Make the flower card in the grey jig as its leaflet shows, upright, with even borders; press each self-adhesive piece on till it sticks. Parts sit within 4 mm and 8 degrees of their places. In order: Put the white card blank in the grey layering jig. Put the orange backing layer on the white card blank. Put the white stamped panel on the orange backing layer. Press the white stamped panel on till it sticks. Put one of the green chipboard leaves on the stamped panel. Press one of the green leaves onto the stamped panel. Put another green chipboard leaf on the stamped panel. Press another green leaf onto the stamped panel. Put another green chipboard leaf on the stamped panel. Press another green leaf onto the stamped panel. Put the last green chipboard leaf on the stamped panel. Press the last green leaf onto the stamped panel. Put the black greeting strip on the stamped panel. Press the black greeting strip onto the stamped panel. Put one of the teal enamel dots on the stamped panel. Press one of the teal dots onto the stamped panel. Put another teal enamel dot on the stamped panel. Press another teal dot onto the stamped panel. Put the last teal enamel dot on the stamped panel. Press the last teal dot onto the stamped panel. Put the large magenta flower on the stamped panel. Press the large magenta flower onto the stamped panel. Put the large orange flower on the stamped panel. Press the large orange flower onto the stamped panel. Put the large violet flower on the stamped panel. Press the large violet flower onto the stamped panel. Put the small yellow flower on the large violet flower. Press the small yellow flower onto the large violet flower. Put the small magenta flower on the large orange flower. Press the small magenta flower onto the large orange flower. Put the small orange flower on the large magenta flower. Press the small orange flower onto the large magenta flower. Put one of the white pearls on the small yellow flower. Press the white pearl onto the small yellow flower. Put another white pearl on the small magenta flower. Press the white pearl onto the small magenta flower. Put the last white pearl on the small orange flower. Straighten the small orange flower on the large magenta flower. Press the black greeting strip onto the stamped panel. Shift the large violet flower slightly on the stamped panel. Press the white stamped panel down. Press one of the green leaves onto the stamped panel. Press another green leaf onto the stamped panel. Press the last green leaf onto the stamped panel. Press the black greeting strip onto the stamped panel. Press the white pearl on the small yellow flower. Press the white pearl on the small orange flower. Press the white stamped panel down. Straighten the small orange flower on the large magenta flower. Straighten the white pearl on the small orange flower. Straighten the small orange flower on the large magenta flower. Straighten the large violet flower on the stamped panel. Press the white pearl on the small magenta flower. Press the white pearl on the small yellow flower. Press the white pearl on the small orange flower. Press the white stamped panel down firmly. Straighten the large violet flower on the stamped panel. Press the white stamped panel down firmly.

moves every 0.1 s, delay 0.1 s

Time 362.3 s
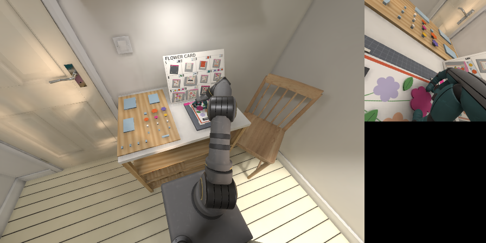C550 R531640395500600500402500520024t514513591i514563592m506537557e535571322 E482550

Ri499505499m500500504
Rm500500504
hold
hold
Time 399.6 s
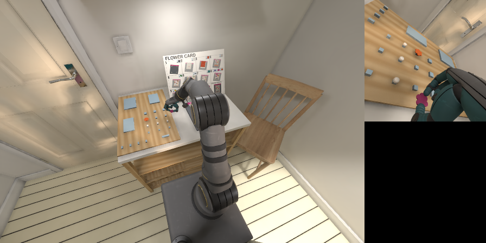C550 R487631383500600500402500521009t514522590i515551592m506536557e519555308 E482550

R576500514
R576500514
R576500514
R576501514
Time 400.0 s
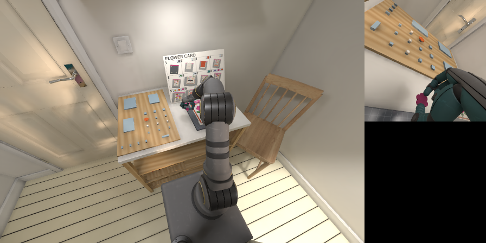C550 R511631387500600500402500520009t514522590i515551592m506536557e525558312 E482550

R575507514
R570513513
R551512509
R529508504
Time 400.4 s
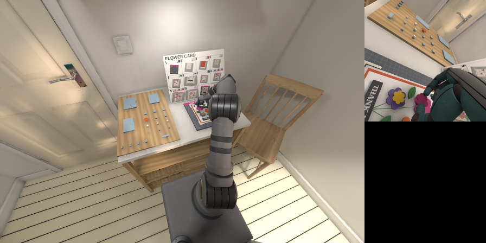C550 R536633389500600500402500520009t514522590i515551592m506536557e535565317 E482550

Rt500502499i501496498m500500499
Rt500501500i501497499
hold
Rt500501499
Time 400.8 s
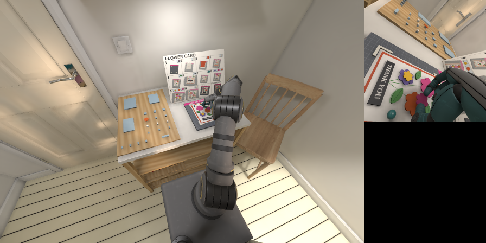C550 R543635390500600500402500520009t514522591i515551592m506537557e539568319 E482550

R500501500m500500501
R499505500
R499510500
R499512500
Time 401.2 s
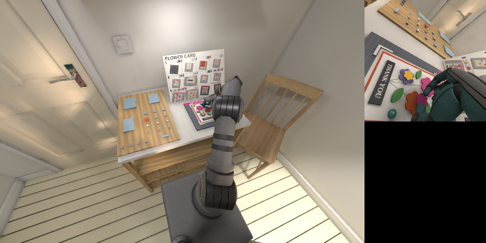C550 R543635390500600500402500520009t514522591i516551592m506536557e539568319 E482550

R499510500i500498499
R499507500t500501500i500499500
Rt500499500i500501500
R500501500t500498500
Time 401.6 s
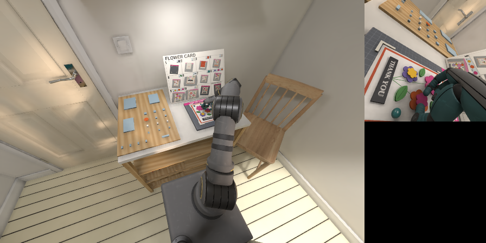C550 R543639390500600500402500520009t514522591i515551592m506537557e539569320 E482550

Rt500497500i500502500
Rt500497500i500503500
Rt499496500i499507500m500500501
Rt500498500i499507500m500500503
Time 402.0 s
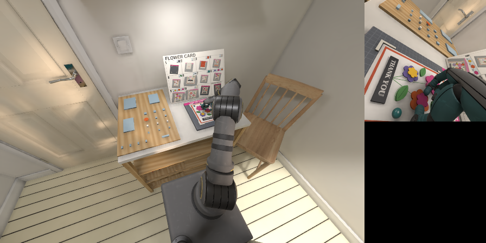C550 R543639390500600500402500520013t514519591i515553592m506537557e539569320 E482550

Rt500501500m500500504
hold
Rm500500502
hold
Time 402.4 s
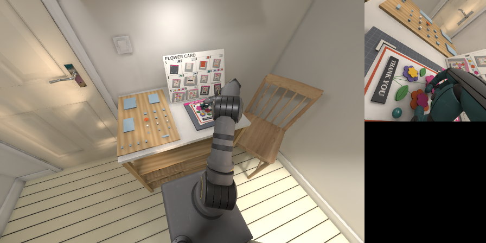C550 R543639390500600500402500520017t514519591i514560592m506536561e539569320 E482550

hold
R503496500499500498500m500500501
R507493499499500497500
R512493498499500494500
R516497498499499493500
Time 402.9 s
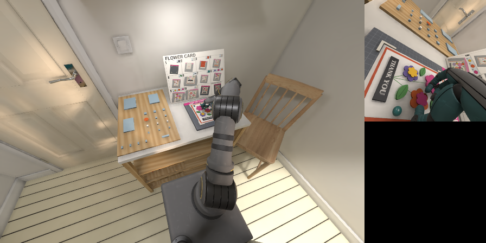C550 R544638390502600499402502520016t514519591i514560592m506536562e539569320 E482550

R513502498499500494500
R508507499499500496500
hold
Ri499500500
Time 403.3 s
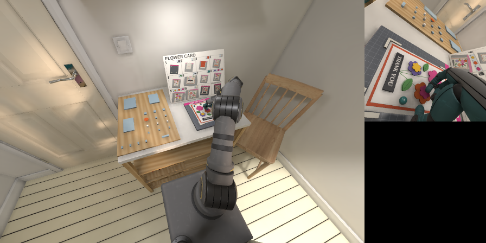C550 R548638389508600499402508520016t514519591i514560591m506536562e539568320 E482550

R502505500
hold
Ri499500502
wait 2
R496491499t500496500i499504503e493496498
R487480497i499505503
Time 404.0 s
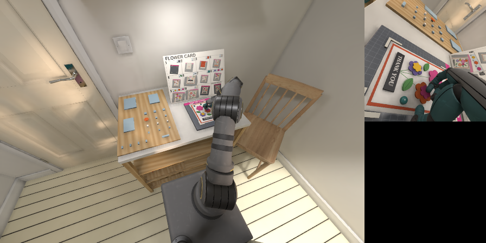C550 R546637392508600499402508520016t514519591i514560590m506536562e537568323 E482550

R468476494i499505502
R451480491500500501500i500501499
R439488489
R434495488500500502500
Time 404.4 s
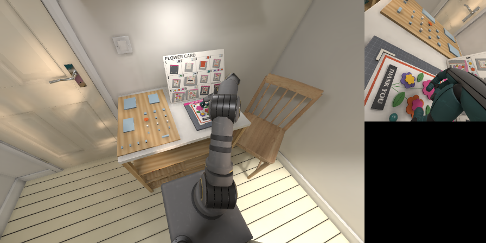C550 R540633388508600499402508520022t514516591i513565593m506536562e534564316 E482550

R431498487
R431499486500500502500
R430499486500500502500
R431499486500500502500
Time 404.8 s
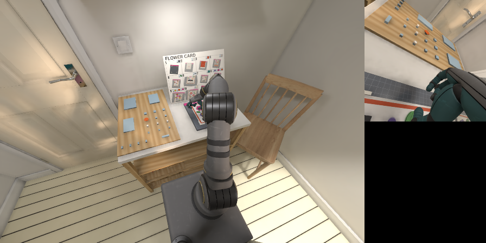C550 R519631384507600499402507520022t514515591i513564592m506536562e527558310 E482550

R431500487500500502500
R431500487501500502500
R430500487501500503500
R431499486
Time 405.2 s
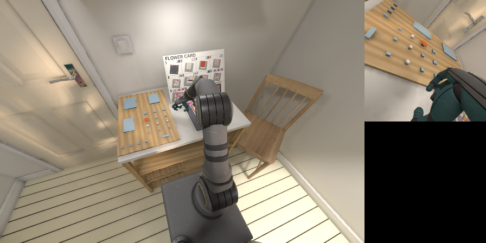C550 R498631383505600499402505520022t514515591i513564592m506536562e520555308 E482550

R431499486e480500492
R431499487500501502500e478502494
R430500487500501503500
R431501487
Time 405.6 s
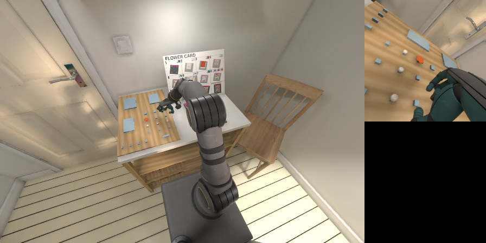C550 R476631379503600499402503520022t514515591i513564592m506536562e514555305 E482550

R432506487501500502500
R436509487501500502500
R454510490
R473506494
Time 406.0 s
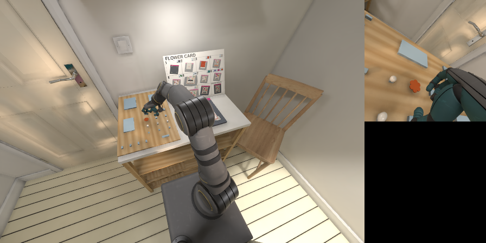C550 R454631375501600499402501521022t514515591i513564592m506536562e507557305 E482550

hold
hold
hold
hold
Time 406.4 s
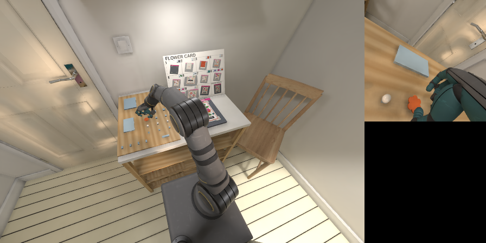C550 R445634373500600500402500521022t514515591i513564592m506536562e505558306 E482550

R502507501
R502514501
R502516501
R501514500
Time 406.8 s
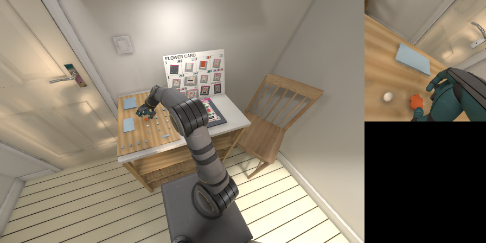C550 R445636373500600500402500521022t514515591i513564592m506536562e505559306 E482550

R501508500
hold
hold
Rt500503500i500497500
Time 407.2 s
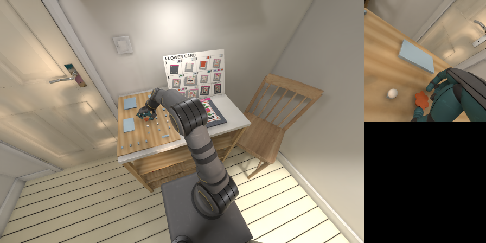C550 R445639373500600500402500521022t514515591i513564592m506536562e504559307 E482550

Rt500505500i501495500
Ri501495500
Ri501495500
Rt500502500i500495500
Rt499497500i500495500
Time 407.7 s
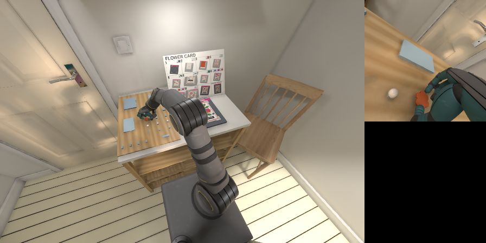C550 R445639373500600500402500521015t514520591i514559592m506536562e504559307 E482550

Rt500496500i501495500
Rt500497500i501495500
Rt500502499i500499499
Rt500506499i500497498m500500498
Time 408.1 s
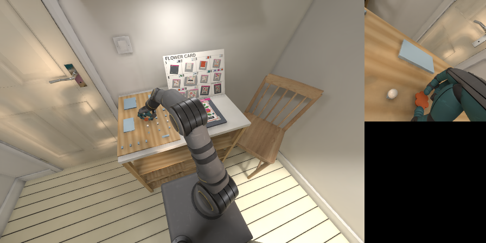C550 R445639373500600500402500521015t514517591i515554592m506536562e504559307 E482550

Rm500500497
hold
Ri501496499m500500497
Rm500500497
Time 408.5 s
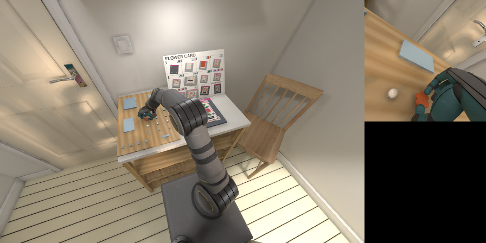C550 R445639373500600500402500521012t514521591i515554591m506536560e504559307 E482550

hold
Rm500500497
hold
hold
R500497501m500501498
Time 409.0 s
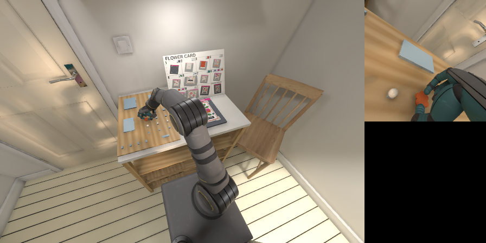C550 R445639373500600500402500521012t514521591i515554592m506537556e504559307 E482550

R500493501
R500490501
R503487501
R517483505
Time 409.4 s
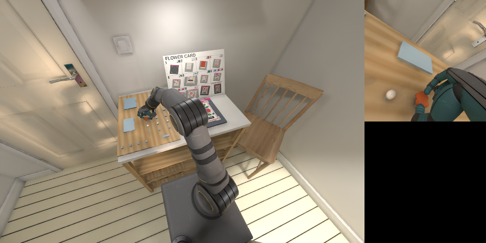C550 R445637373500600500402500521012t514521591i515554592m506537554e505559307 E482550

R533479510
R550482515
R560488518
R566495520
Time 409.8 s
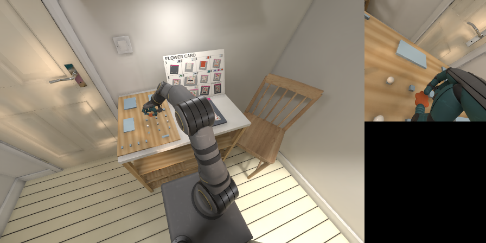C550 R456631376500600500402500521012t514521591i515554592m506537554e508557306 E482550

R568498521500499500500e517499507
R569500521
R570500521
R570500521
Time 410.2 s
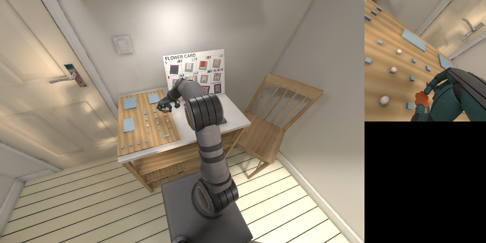C550 R477631383500600500402500521012t514521591i515554592m506537554e514556308 E482550

R570499521
R569500520
R569500520
R569500520
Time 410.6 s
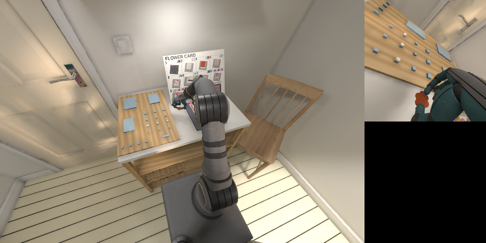C550 R498631389499600500402499520012t514521591i515554592m506537554e520558312 E482550

R570501520
R568507520500499499500
R564512519
R546512513
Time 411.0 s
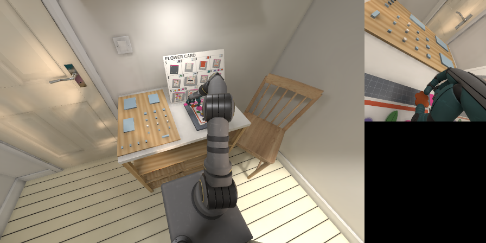C550 R522632393500600500402500520012t514521591i515554592m506537554e530564317 E482550

R526508507500500500500
hold
R503501501
R501500501
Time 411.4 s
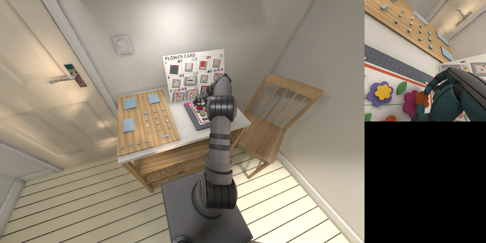C550 R531635395500600500402500520012t514521591i515554592m506537554e535569321 E482550

hold
hold
R500505500
R500509500
R500512500
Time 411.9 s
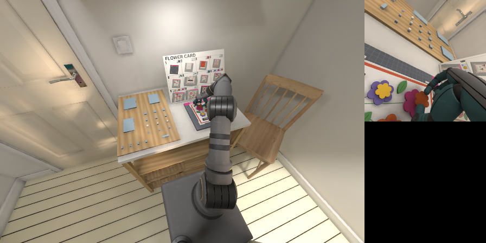C550 R531636396500600500402500520012t514521591i515554592m506537554e535570321 E482550

R500510500t500502499i500497499
R500507500t500501500i500499500
Rt500499500i500501500
Rt500498500i500501500
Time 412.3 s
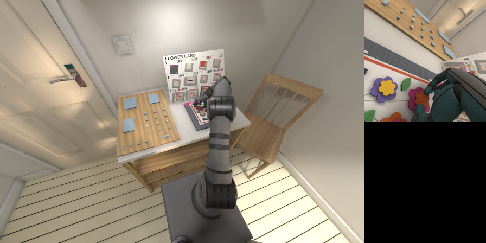C550 R531639396500600500402500520012t514521591i515555592m506537554e535570322 E482550

Rt500497500i500502500
Rt500497500i500503500
Rt499495500i499507500m500500501
Rt500498499i499507499m500499504
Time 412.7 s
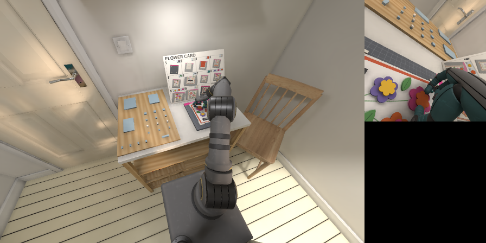C550 R531639396500600500402500520016t514518591i515557592m506537554e535570322 E482550

Rm500499506
Rm500499506
Ri499500500m500500505
Ri500499500
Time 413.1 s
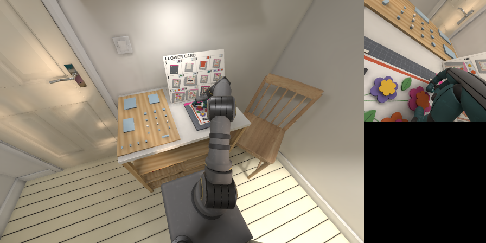C550 R531639396500600500402500520020t514517590i514563591m506536560e535570322 E482550

hold
hold
R503496499500500498500e496500500
R507492499499500497500e496499499
R512493498499500494500
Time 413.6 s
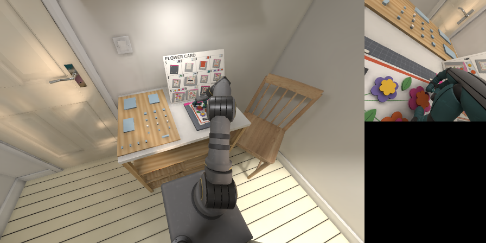C550 R531639395501600500402501520020t514517590i514562591m506537562e535570322 E482550

R516497497498500492500
R513503498
R509507499
hold
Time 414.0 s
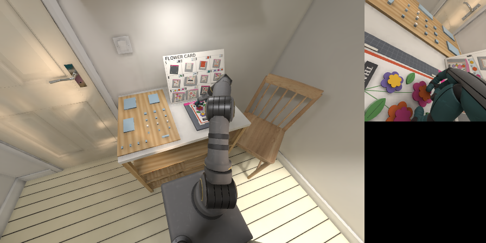C550 R535638395507600499402507520020t514517590i514562591m506537562e534570322 E482550

R502505500
hold
Ri500500502
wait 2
R495490496t500505501i500496502
R487478493500502499500t500505500
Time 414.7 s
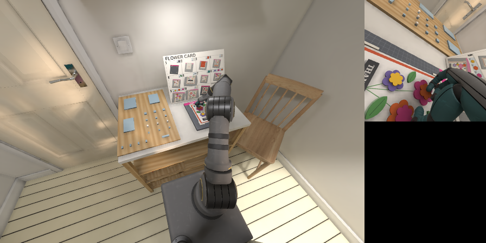C550 R534637397508600498402508519020t514517590i514562590m506537562e532570325 E482550

R472475487501509500500i500496500
R461480481501516501500i500497500
R455490478501522502500t500502500
R454495477501524502500t500498500i500499500
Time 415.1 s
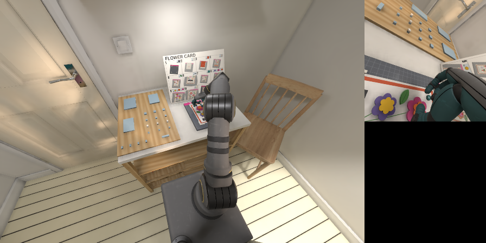C550 R527632391508600498405508530013t514522590i514557592m506537562e530563316 E482550

R455498478501526502500t501501499i501496498m500500498
R456499478501526502500t500499500i500499500m499500500
R456500478501526502500t500502499i500497499
R456500478501526502500t500501501i500501501
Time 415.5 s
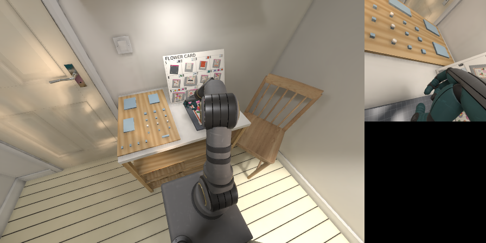C550 R511631386505600498417506555011t514522590i515555591m505536561e523553306 E482550

R456499479502526502500m500500501
R456499479502526502500
R456500479502526502500
R455501478502526502500
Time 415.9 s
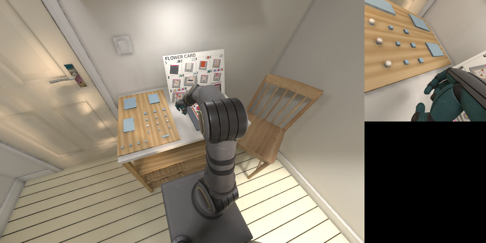C550 R497631380503600498436503576011t514523591i515556592m505536562e521548294 E482550

R451505477502524502500
R448509476502521503500
R459508482502514503500
hold
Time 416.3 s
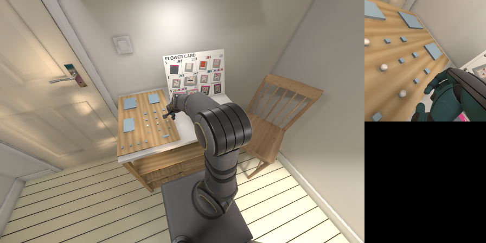C550 R482633372501600499457501590011t514523591i515556592m505536562e519546287 E482550

R490502496
hold
hold
hold
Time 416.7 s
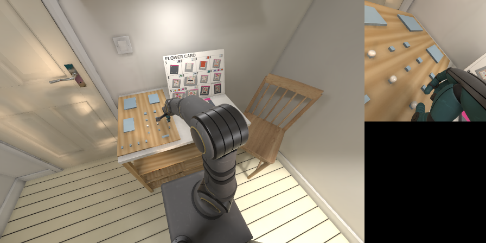C550 R478633371500600501461500592011t514523591i515556592m505536562e517546286 E482550

hold
R502508501502500501500
R503516500503500502500
R503519500503500501500
R502516500
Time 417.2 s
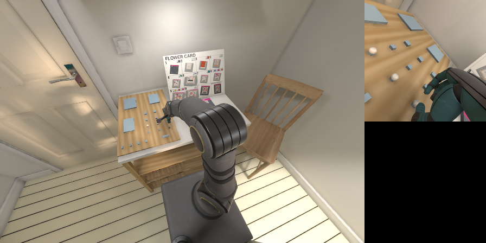C550 R478636371499600502461497592011t514523591i515556592m505536562e517546286 E482550

R501510500
hold
hold
Rt500503500i500497500
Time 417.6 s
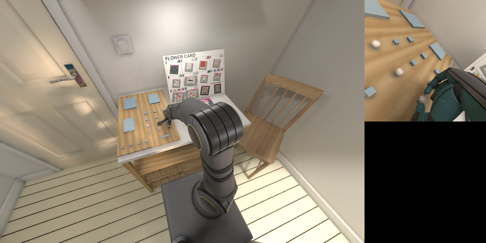C550 R478639371499600503461496592011t514523591i515556592m505536562e516547288 E482550

Rt500505500i500495500
hold
Ri500495500
Ri501495500
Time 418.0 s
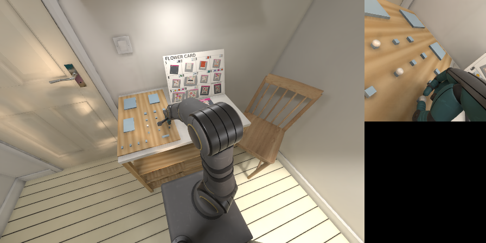C550 R478640371499600504461496592005t514526591i515552592m505536562e516547288 E482550

Rt500497500i500495500
Ri500495500
Rt500500499i500499499
Rt501504498i501497498m500500499
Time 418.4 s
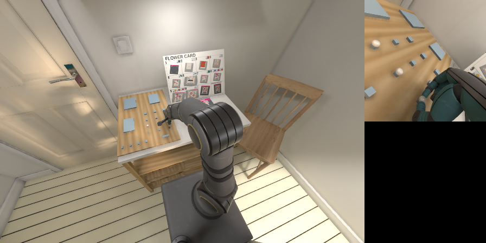C550 R478640371499600504461496592004t514525591i515547593m505536562e516547288 E482550

Rt501505498i501497497m500500497
Rt501505498i501496498
Rm500500497
Rm500500497
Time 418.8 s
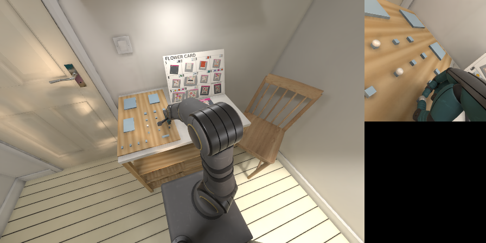C550 R478640371499600504461496592001t515527590i516546591m505536560e516547288 E482550

Rt500503499
Rm500500497
hold
hold
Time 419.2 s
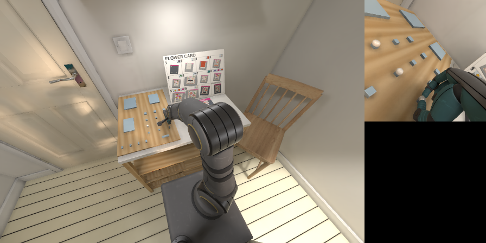C550 R478640371499600504461496592001t514527590i516546591m505536557e516547288 E482550

R501498501m500501498
R500496501
hold
hold
hold
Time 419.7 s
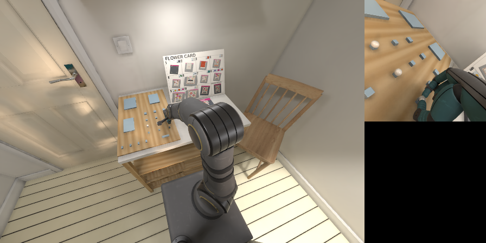C550 R478639371499600504461496592002t514527590i516546591m505537554e516547287 E482550

hold
R501496500
R501492500
R501489500
